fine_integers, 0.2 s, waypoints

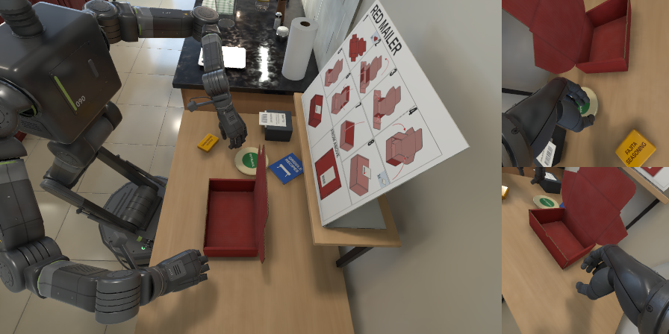R 484 -340 955, -7 14 -99, 73 68 4, 28, tips 15 25 124, 21 68 125, 4 69 125, -13 69 121, -27 71 109. L 455 114 927, -11 14 -98, -80 58 17, 27, tips 15 -26 124, 20 -68 125, 4 -67 125, -13 -68 122, -27 -70 109. Base. Camera 636 -464 1647, -8 56 -82, 97 25 7
48429,-33970,95543,-11947,-27652,-1531,2830,1476,2522,12414,2115,6846,12519,434,6858,12518,-1277,6883,12122,-2745,7131,10899,45468,11357,92669,14022,-27618,-2772,2657,1505,-2597,12443,2040,-6784,12495,445,-6723,12482,-1260,-6809,12185,-2697,-6952,10896,0,0,0

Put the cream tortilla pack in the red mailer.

47407,-35247,96134,-14124,-25989,-1428,2821,1486,2532,12415,2117,6902,12518,437,6866,12515,-1274,6870,12118,-2760,7091,10883,44954,13342,92796,15271,-26356,-3290,2698,1538,-2582,12460,2010,-6862,12492,448,-6701,12481,-1258,-6851,12188,-2713,-6929,10892,-8,-1,-2
